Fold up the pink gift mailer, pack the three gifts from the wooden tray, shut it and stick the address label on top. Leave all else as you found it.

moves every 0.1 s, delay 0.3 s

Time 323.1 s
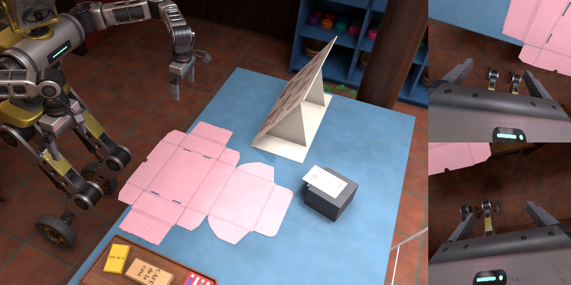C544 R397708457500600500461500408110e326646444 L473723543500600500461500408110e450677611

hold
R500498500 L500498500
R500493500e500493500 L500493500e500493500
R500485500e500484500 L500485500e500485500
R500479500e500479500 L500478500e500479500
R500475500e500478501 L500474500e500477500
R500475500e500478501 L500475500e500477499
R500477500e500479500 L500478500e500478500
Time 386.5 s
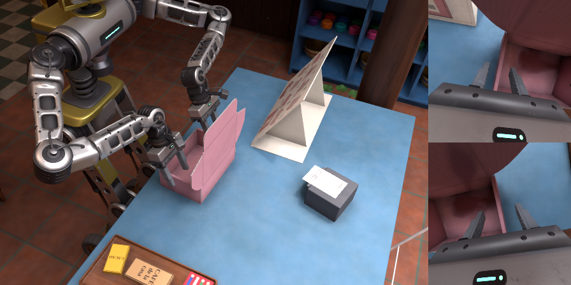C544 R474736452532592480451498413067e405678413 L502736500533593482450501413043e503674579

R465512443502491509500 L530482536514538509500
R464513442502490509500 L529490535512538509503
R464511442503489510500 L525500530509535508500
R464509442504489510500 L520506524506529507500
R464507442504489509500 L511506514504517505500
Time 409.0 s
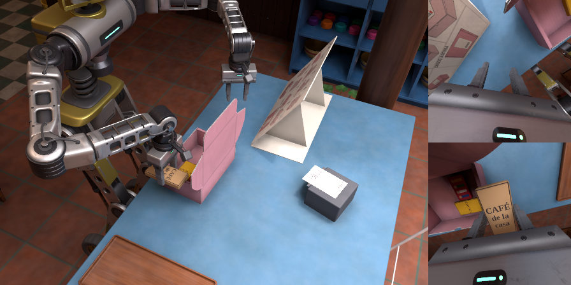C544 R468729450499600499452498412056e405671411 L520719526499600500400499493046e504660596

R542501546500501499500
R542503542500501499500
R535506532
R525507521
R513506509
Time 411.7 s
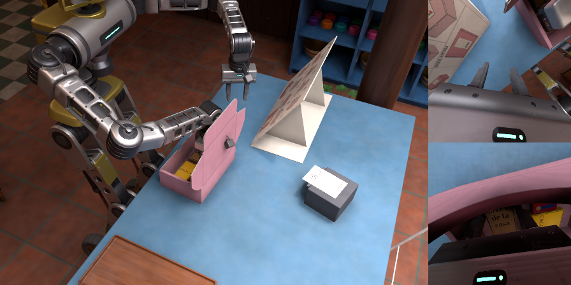C544 R497755485500600499451499413065e442687441 L520719526499600500400499493046e504660596

R491456500500497500500e499480489
R483466501500494501500e495484487
R480477503500491501500e494490489
R481487505501490500500
R489494504501493500500
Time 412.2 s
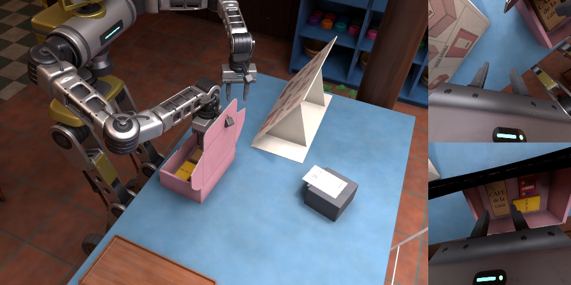C544 R494732485500600499454500411045e442677436 L520719526499600500400499493046e504660596

R496499501
R500500500
hold
B499500499
B490500494
B476500485
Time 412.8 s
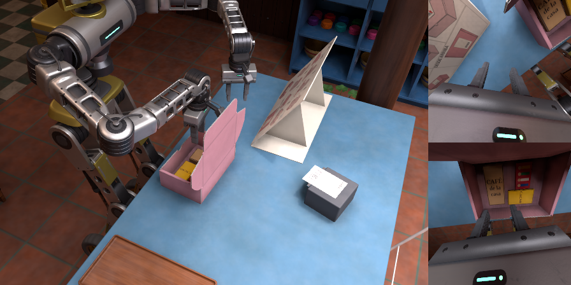C544 R488727487500600500464500407045e440674433 L520719526499600500400499493046e504660596

B464501478
B463501478
B474500485
hold
hold
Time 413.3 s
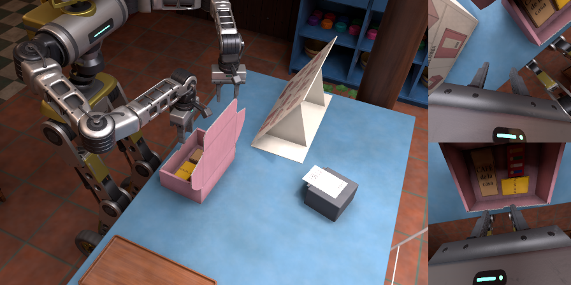C544 R475727487500600500460500408045e428674435 L509719525499600500400499497046e499660595

hold
hold
hold
hold
R502491489500496500500 L503495497500501500500
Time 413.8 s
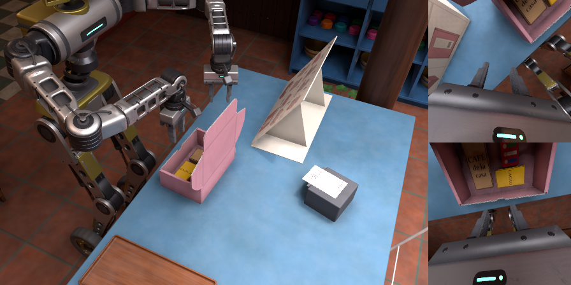C544 R471727487500600500458500409045e419674437 L505719524499600500400499499046e494660595

R504480477500492500500 L506489494500502500500
R504470464501487499500 L510483490499504500500
R503465456501481499500 L514480488499505501500
R503463451501475499500 L518478487499507501500
R504464450501471499500 L520477485498509500500
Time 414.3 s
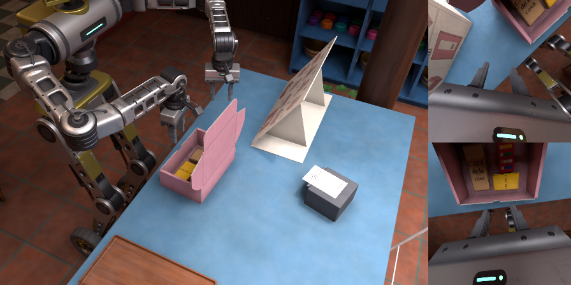C544 R472721481500600500466501406045e418672434 L507716523499600500400499501046e494659594

R506467450501467498500 L522477483498510500500
R509471452501464498500 L521478481498512500500
R511478455501463497500 L520481478497516501500
R514485459501462497500 L517485477496518501500
R516494463500462497500 L512493476496518500500
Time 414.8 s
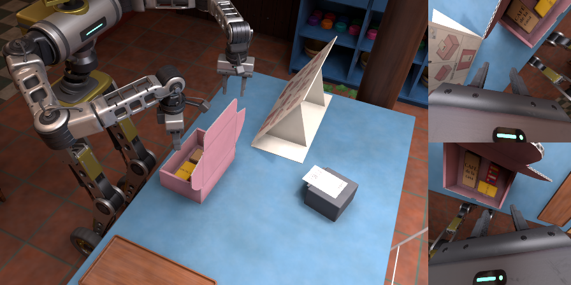C544 R474702455502600504517503401045e408662426 L517704515498600497401498517046e495655585

R517503469500463496500e507495504 L507501478496516499500
R517511478500466496500 L503507483497511499500
R515514487500472496500 L501507489498506499500
R509511495499484498500 L501505495
R503504499499494499500
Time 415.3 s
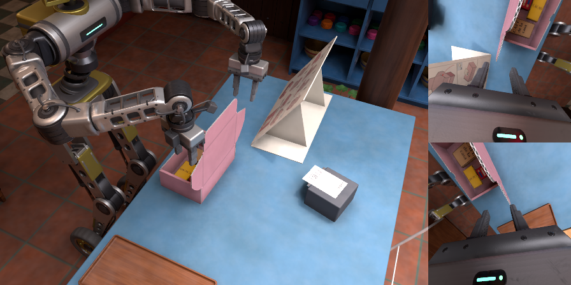C544 R482698434504600508575502434045e409658426 L524700503495600492411499546046e493653571

L500500500500500500500
hold
hold
R502511501500499500493 L500510499500501501493
R503521501501498501488 L500520497501501501487e498506495
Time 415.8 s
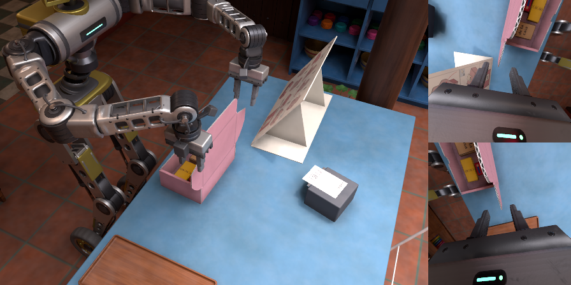C544 R486701432505599509587500451045e412659428 L524702501495599491413500549046e492654569

R503526501 L500526496501501501500
R503525502500499501497 L500525497500501501497
R501524503 L499524498500501500500
R501521503500500500470 L499521499500501500470
R500513501 L499513499
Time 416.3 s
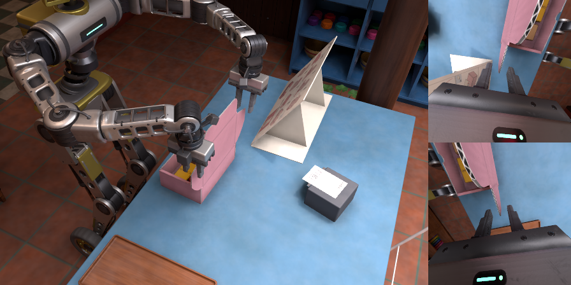C544 R487710433504599510588501453030e413662429 L524710500493599492414498550030e492657567

hold
hold
R500504500500501500500 L499505500500498500500
R497504502500509500500 L496505501500490500500
R494504505500520500500 L492505503500481500500
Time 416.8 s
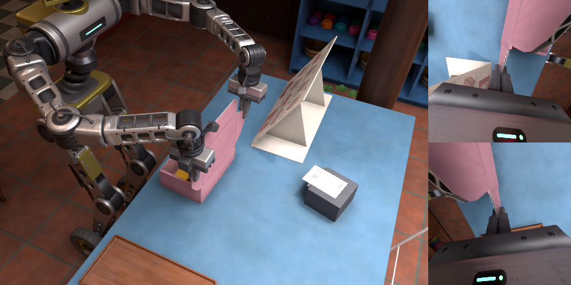C544 R487716434504599509588501453002e413666430 L524716499493599491414499551002e491661566

R490504509500531499500e483501489 L487505504500469499500
R488504514499540498500 L482505503499460499500
R488505518500546498500 L479505501498454499500e504498518
R490505520500548498500 L478505498498452499500
R493506522501548497500 L478506494497451499500
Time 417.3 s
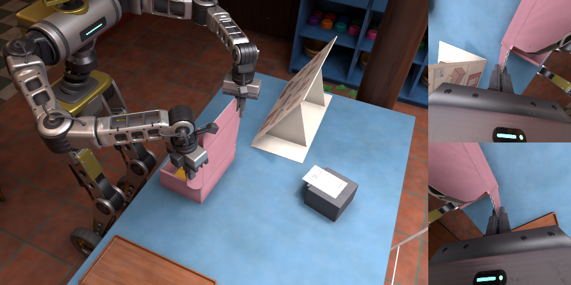C544 R484716436508599506567499426002e409666427 L520716501499599489402501519002e493661572

R495506523501548496500 L479506492496451499500
R498507522501546494500 L481507490495454498500
R500507520501542493500 L483507489494458498500e498502491
R501508517501534492500 L486508491493465497500e499501492
R500509514500527491500e501509502 L489509493492473495500
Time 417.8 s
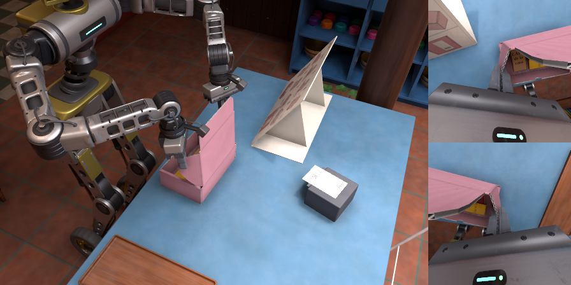C544 R479717447517598494485497401002e403669424 L509717499514598488423503436002e494661578

R496512511496515487500 L489512499491484491500
R492515507492505484500 L490515504490494486500
R488519506489500481500 L489519507489500480500
R488522505488499479500 L489521508489502478500
R489523505487498479500 L490522507490502478500
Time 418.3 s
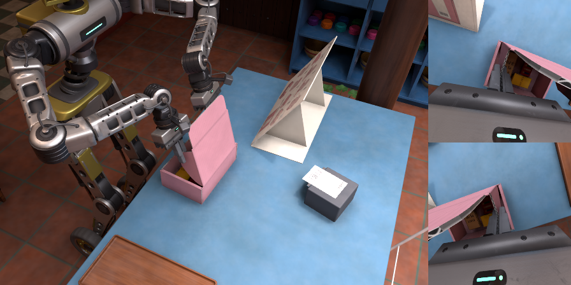C544 R478720454533592479441503419002e402673424 L502720496535592482462496408002e493661576

R490521504487497481500 L492521507491503479500
R493518503489497485500 L495516504493503483500
R495513502492498490516 L497511503496501489500
R497507501496498496500 L498506501498500495500
R497502501498498500500e499497498
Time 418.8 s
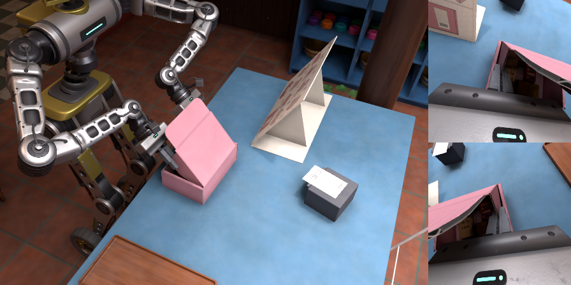C544 R473730456566565462446504416002e391683423 L497731500567565463455495411002e493672581

R490492504e498494496
R481485508499499501500e494494495
R476483506498498501500
R475485499
R477492483500499502500
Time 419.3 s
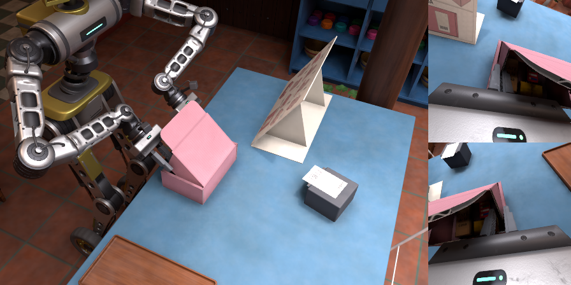C544 R469731458570559460449502414018e388686423 L496733500571558461454496411002e492676580

R482498467502500504511
R492497456505500510500
R501494453509500516526
R511490463515498518500e490468493
R517489476520497518500
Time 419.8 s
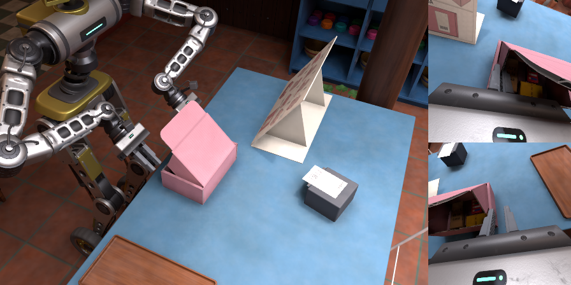C544 R458725452569561461451500413020e375679418 L496733500571559461454496411002e492676580

R522488483523497518517e518490499
R525488487526496519500e531500502
R525488491527495520512e539500504
R523487493525495518500e544498507
R518489495520497514500e540500509
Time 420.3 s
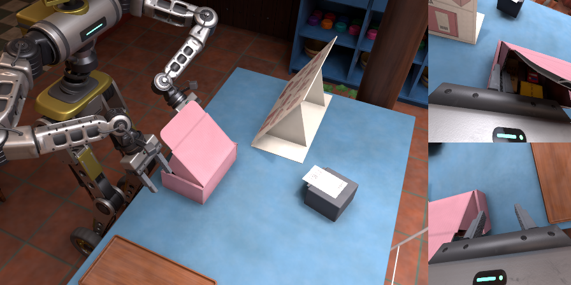C544 R466720433543589489453512413063e372666415 L496733500571559461454496411002e492676580

R509494498511499507500e522501506
Re506501502
hold
hold
hold
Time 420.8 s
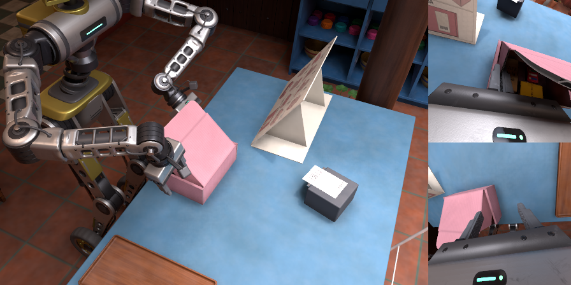C544 R475715431520595523453531417075e391666419 L496733500571559461454496411002e492676580

R508504511501499503508
R517508523503498505518
R524510531504497507500
R524511533504497508510
R525511534504497507500
R525512533504497507507
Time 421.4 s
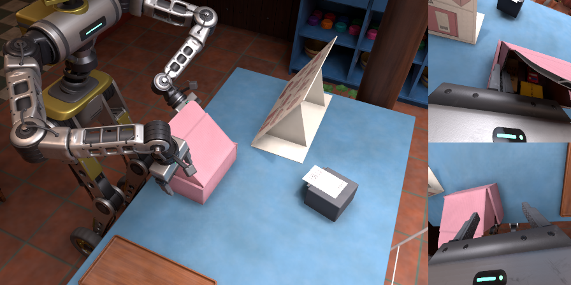C544 R477716434518595525453530417093e397667421 L496733500571559461454496411002e492676580

R521515530503497507500e535502527
R517518526503498505500
R510521516
R502524509501500501500
R498525504
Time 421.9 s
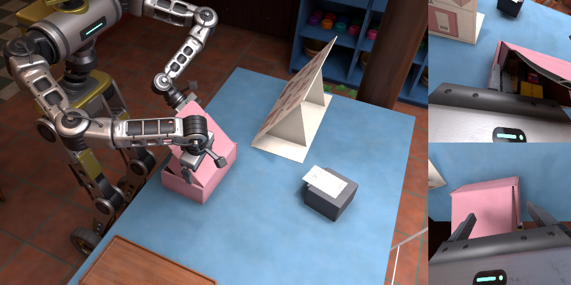C544 R491723453501594533454530416110e418670434 L496733500571559461454496411002e492676580

R499522504 L501501500500500500516
R499514502 L503501499501501500500
R499514502 L504499498
L495491503501501499500
R499513502501499500500 L485484511502502499500e503491504
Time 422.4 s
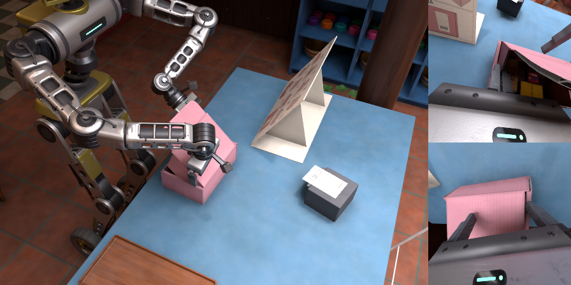C544 R493733458499594534453530417110e422674439 L496733500571558461454496411007e492676580

L484483519e503489508
L491487525501501501500
L502493527497501508500
L510497525492501518504
L507496515487501528500
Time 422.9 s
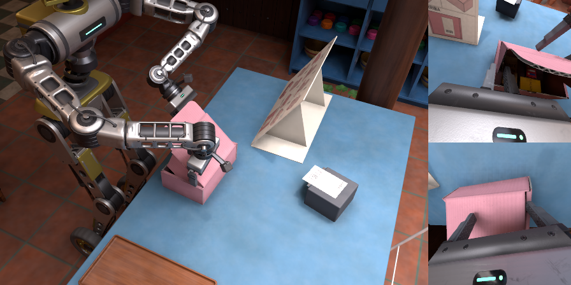C544 R493733458499594533453529416110e422674439 L492728503571559460452499412018e493673582

L500493505484501535505e490483555
L496490499482502538500e488481548
L496488498482502537503
L498488498484501532500
L499489498487501526500
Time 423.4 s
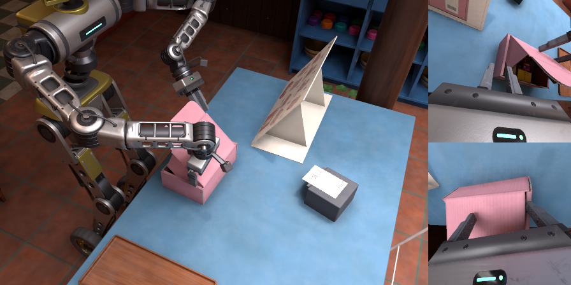C544 R493733458499594533453528416110e422674439 L492724515545573448457466416025e491666609

L499491498489501523500
L499492498489501522500e494503510
L499491498489501522500e492517511
L499491499490501523503e491526510
L498490499489501524505e490529509
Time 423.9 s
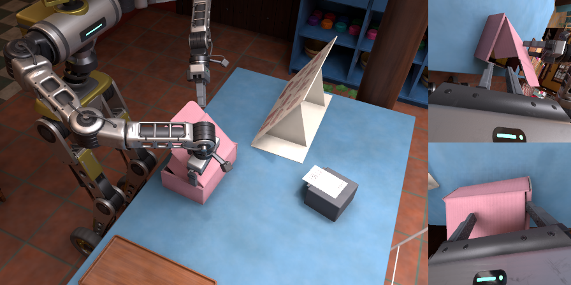C544 R493733458499595533453528416110e422675439 L490718514503568427485428432028e485660624

L498488499486501528500
L498485500484502532503
L499482499483502535500e490535498
L500480499483501535500e487541495
L501487500488501524500e489530496
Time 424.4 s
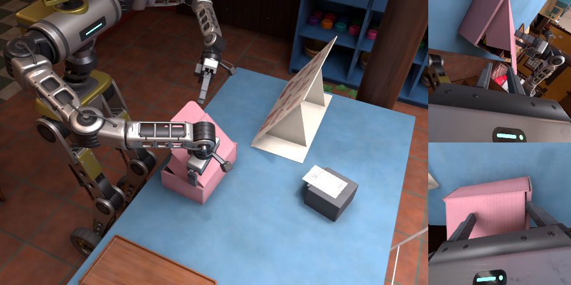C544 R493733458499595533453528416110e422674439 L489712514476546414520416450033e481673628

hold
hold
hold
L500501499500500501500
hold
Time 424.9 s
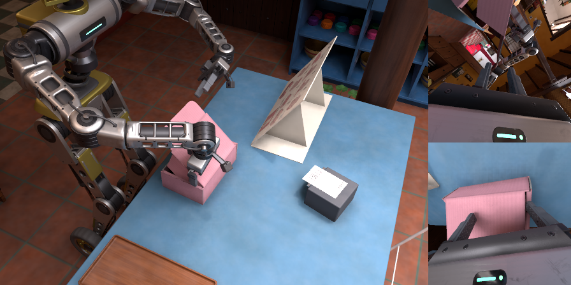C544 R493733458499595533453528416110e422674439 L489704515462510408557424468036e476687627

L499501494500500501496
L496501485e502509490
L493502477501501501494e502514484
L492502474e501516482
L492502475501500501500e501513483
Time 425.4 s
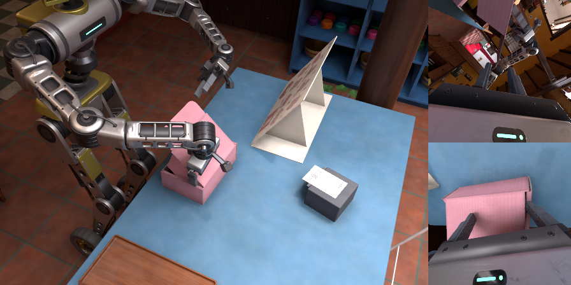C544 R493733458499595533453528416110e422674439 L489704514461509408558425468034e476688627

L492503478
L494503483500499500472
L497502491
L501501496500500500500
hold
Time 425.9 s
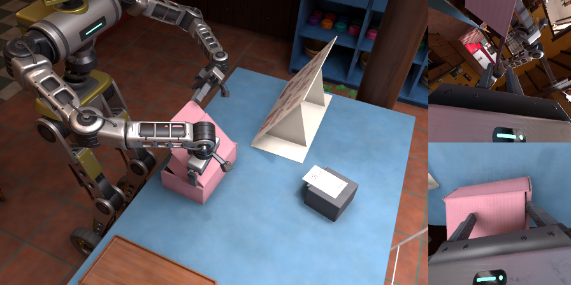C544 R493733458499595533453528416110e422674439 L484705502460509409558426467028e477694618

L501502497498500497500
L499505498494500490500
L497509499490500482500
L496512499486500475500
L496516499482500469500
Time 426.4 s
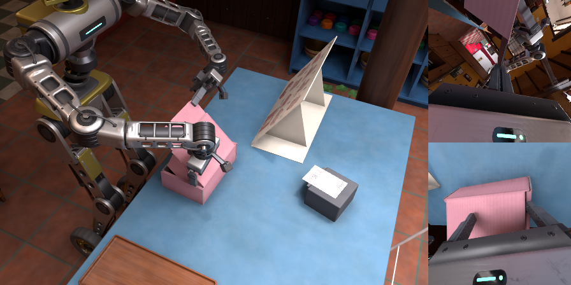C544 R493733458499594533453529417110e422674439 L483705500461510409557425468002e477695617

L498518498479500464500e480526495
L500520497478500462500e480527490
L503521495478500461500e480527485
L505520494478500461500e482524480
L507518493480500464500e486520477
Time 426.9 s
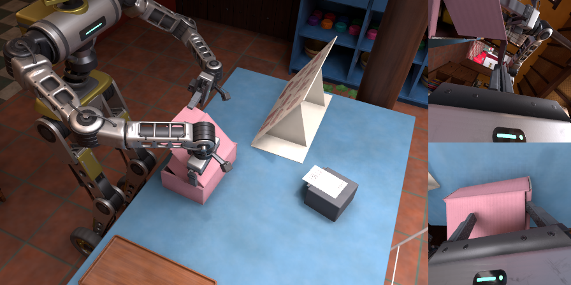C544 R493733458499594533453529417110e422674439 L480712502464503407515401492002e469705617

L508515492482500469500e491515478
L507511492486499475500e495510481
L504505494494499489500
L498495498506499511500
L495488500515500527500
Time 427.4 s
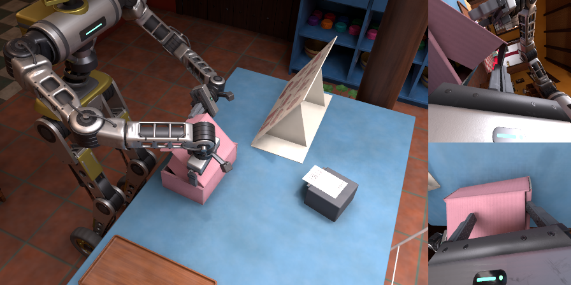C544 R493733458500594533452529417110e422675439 L482721501461492408451417528002e460716608

L495485500519500535500
L496485499518500532516
L499489498513500524500e513485511
L502494504507500514500
L508498517504500507500
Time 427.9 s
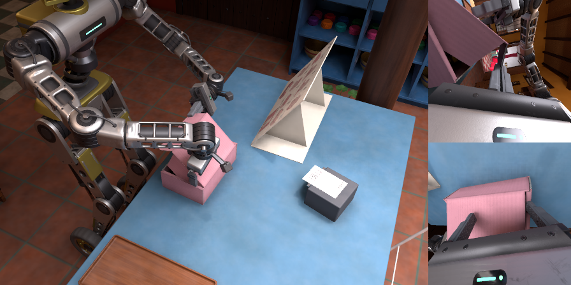C544 R493733458500594533452529417110e422674439 L481718501463495407470406516002e462714612

L507499526503501499495
L500500527502502487500
L492501523503503476494
L484501518503503468500
L482501511503504463495
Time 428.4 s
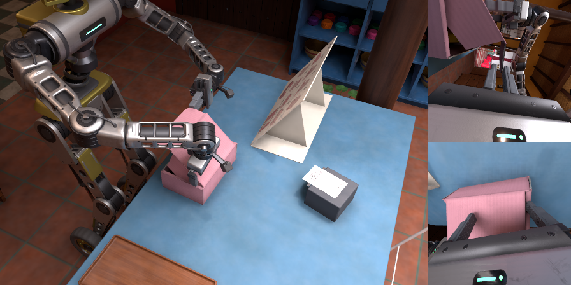C544 R493733458499594533453528417110e422674439 L482715507464501407493400502013e465707620

L484501503504504462500e507477516
L488501496504504462500
L491500490503504462500
L493500486503504462500
L493500484504504461500
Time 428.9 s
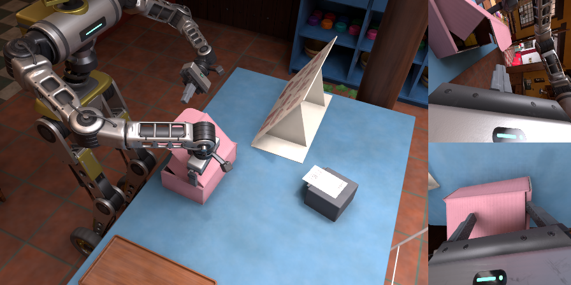C544 R493733458499595533453528416110e422675439 L474715516467528410438421498000e465697632

L493499479504503464500
L491499472503503469500
L490499468502502478500
L490499469501500489500
L492500476
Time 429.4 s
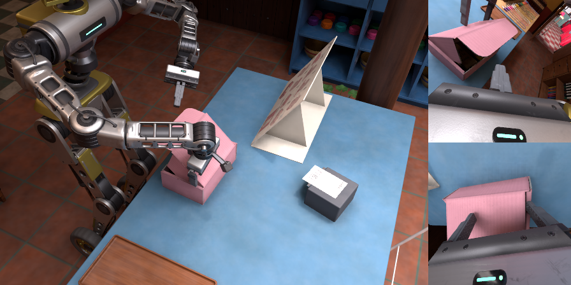C544 R493733458499595533453528416110e422675439 L469714508489550414402480501000e472694627

L496501488
hold
hold
hold
hold
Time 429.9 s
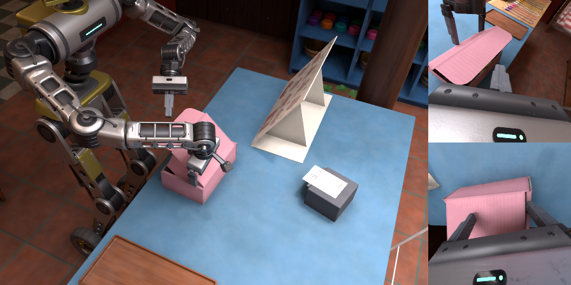C544 R493733458499595533453528416110e422674439 L464714495498553415400500502000e474703611

L503502499
hold
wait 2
L505500496
L510499494499499500500
L511499493499498501500
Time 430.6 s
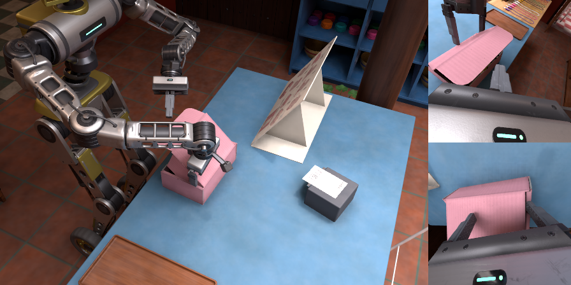C544 R493733458499595533453528416110e422675439 L465714495498553415400500502000e474703611

L510500493
L507504494
L506510496
L506515496499498499500
L507518496498497499500
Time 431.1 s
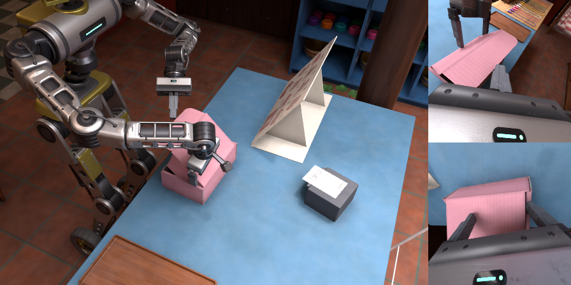C544 R493733458499595533453528416110e422675439 L468713493499552415400500500000e475703609

L508519494496495500500
L510519493495493500500
L513518492494491499500
L514516491493490499500
L515513491492489499500
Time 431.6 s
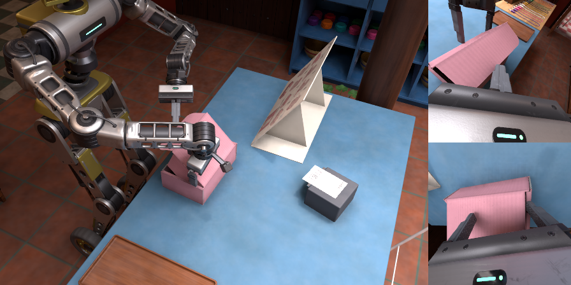C544 R493733458500594533452529417110e422675439 L470721492503550413400500497000e471706610

L514512491492489499500
R498515503499498501500 L511516493495492499500
R498517503497498503500 L508521495497496499500
R498517503496498503500 L505517497
R499518502496499503500 L503510498
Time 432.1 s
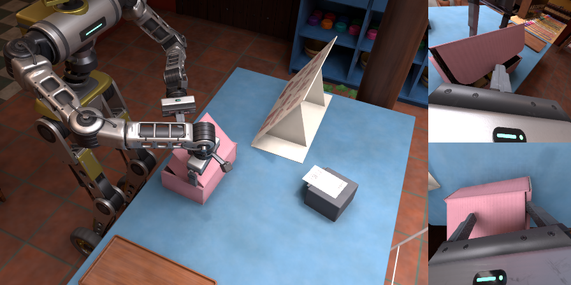C544 R493733458500594533452529417110e422675439 L475728488517540410402500481000e459717609

R499518502496499503500
R498519502495499504500
R498520502495499504500 L499499501501501500500
R498520502495499504500 L495497503503504501500
R498520502494500504500 L490495506507510501500
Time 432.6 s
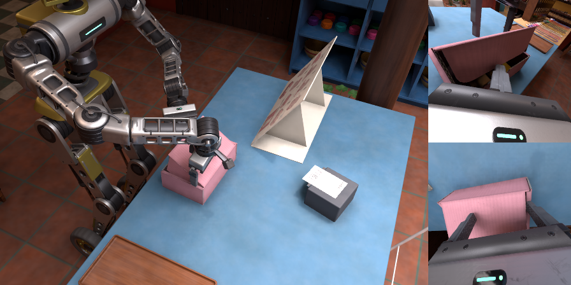C544 R493734459495597526452520415110e425674442 L478735487522536409403500476000e455720608

R499520502494500504500 L488494507509513501500
R499519502495500504500 L491497506507509501500
R499518502495500503500 L496500503503504501500
R499518501495500503500 L500502500
R499517501495500504500
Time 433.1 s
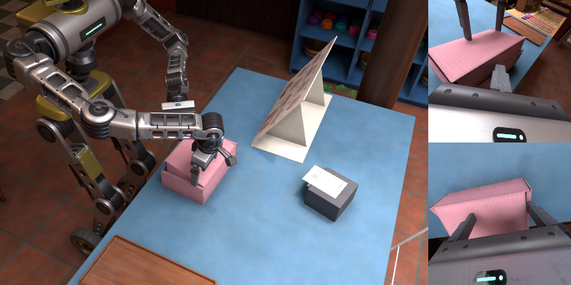C544 R493736459490598516452510413110e428673446 L474733489514542410401501485000e464713610

R499516501497501503500
R498516501497501503500
hold
hold
R498503501e502496503 L502489509
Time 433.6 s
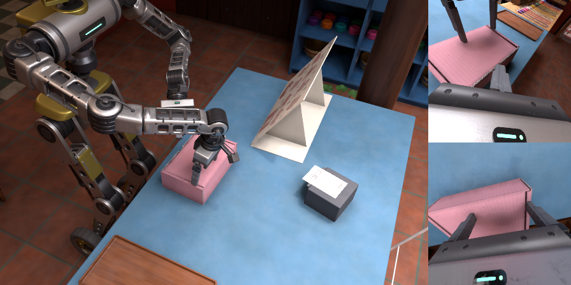C544 R493737459485599507452499412109e431673450 L472733490508546411400500491000e466711611

R498489501496500503489 L503477518502499502500
R499474501496499502500 L511474521508495511500
R499465499497498500462 L518477520516490521500
R500472496497497498500 L526484520521486526500
R500481495496494495462 L531493521524483527500
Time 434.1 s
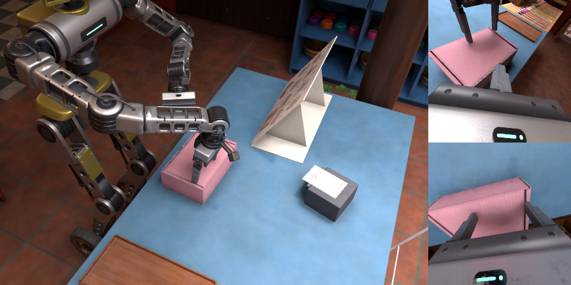C544 R493734460483598505452496412098e431671449 L473727495508549413401497490000e467708614

R500483494494491492500 L532499522525480526500
R500480491491488490500 L532501522525478524500
R499473484487482487500e482480477 L532504523526476522500
R498467479484478485500e476476473 L532507523526476519500
R496468479485481488500 L527512520524477515500
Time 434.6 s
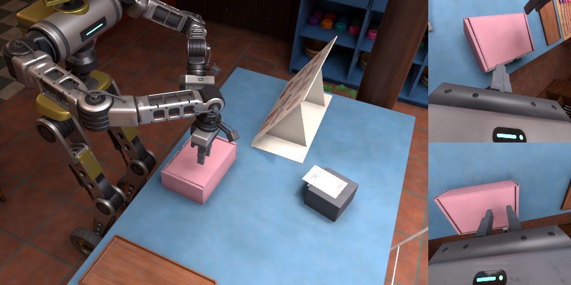C544 R493721457493600495462493408030e428664443 L488721507500581441419465453000e479697610

R496475484489487493500 L520516517521480511500
R498486491495493496500 L512511510513488506500
R499495497498498499500
hold
hold
